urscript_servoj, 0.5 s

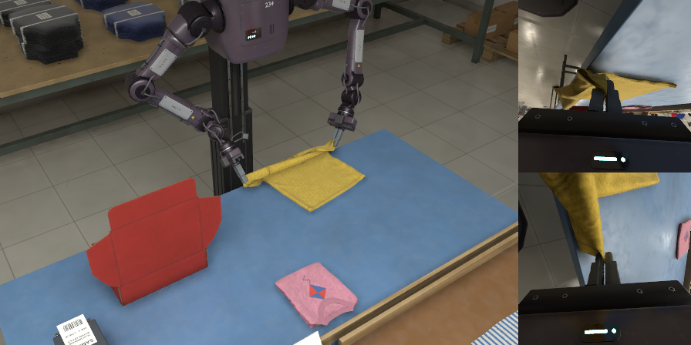R joints -16 47 -71 102 44 -24 -41, 263 -165 46, 67 12 -73, 74 -7 66, 2. L joints 4 72 -77 91 4 22 -156, 261 280 44, 32 -64 -70, 92 40 6, 3. Torso joints 930. Base. Camera 1726 -1052 1350, -67 44 -60, 55 83 -1
servoj([-0.2717, 0.8274, -1.2329, 1.7851, 0.7733, -0.4255, -0.7183]) # right
rq_move(249) # right
servoj([0.0735, 1.2628, -1.3399, 1.5902, 0.0619, 0.3757, -2.7189]) # left
rq_move(247) # left
set_torso([0.930])
set_base([0.000, 0.000, 0.0000])

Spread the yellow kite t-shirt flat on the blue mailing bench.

servoj([-0.2719, 0.7970, -1.2372, 1.7350, 0.7687, -0.4086, -0.7113]) # right
servoj([0.0775, 1.2286, -1.3495, 1.5360, 0.0515, 0.3965, -2.7445]) # left
rq_move(242) # left
set_base([0.000, 0.000, 0.0001])
